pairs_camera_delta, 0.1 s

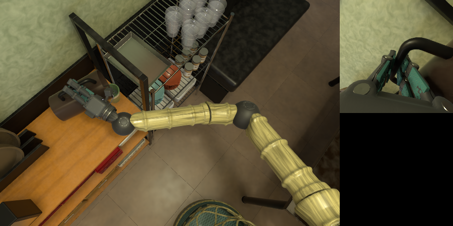R -357 -94 854, -81 -58 -3, 2 -7 100, 15. Camera 938, 6 -30 -95

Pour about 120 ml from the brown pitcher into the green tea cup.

position x=+1 y=+0 z=-2 rotation rx=+0.1 ry=-0.2 rz=+0.1 grip=-14
